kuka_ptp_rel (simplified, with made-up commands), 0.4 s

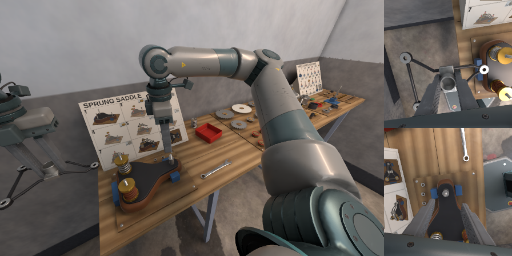R joints 115 47 -92 123 -67 95 11, 468 -214 171, 0 -1 -100, -91 41 0, 58. L joints 109 28 -89 102 109 -96 68, 558 94 178, -1 0 -100, -14 -99 1, 30. Torso joints 575. Base. Head -38 35. Camera 125 -55 488, 64 -51 -57, -62 -79 0

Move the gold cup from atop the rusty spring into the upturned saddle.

R: PTP_REL {A1 -0.34, A2 -12.29, A3 -0.63, A4 0.14, A5 -0.29, A6 -5.60, A7 11.14}
L: PTP_REL {A1 -0.22, A2 7.48, A3 -0.22, A4 -2.74, A5 -1.58, A6 -2.84, A7 -9.94}
L: GRIP(0.0)
